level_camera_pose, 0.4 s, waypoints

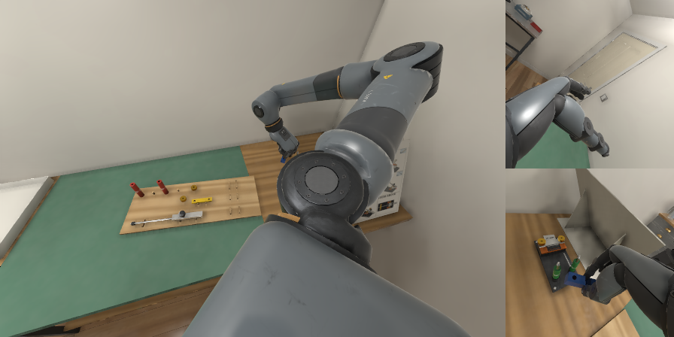R 136 471 513, 2 98 21, 76 12 -63, 3, tips 16 32 123, 24 58 125, 6 45 63, -14 43 56. L -516 130 -71, -26 2 97, 96 -11 26, 96, tips 17 13 122, 29 -106 123, 6 -107 125, -18 -107 121. Base. Head -57 48. Camera 1478, 0 74 67, 100 0 0
R534618378502598521576512437003t500500500i500500500m500500500r500500500 L371533232474502597596489526096t500500500i500500500m500500500r500500500 B500500500 E500500

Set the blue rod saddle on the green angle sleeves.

R543616380502599512592503460000t505513497i499486495 E501500
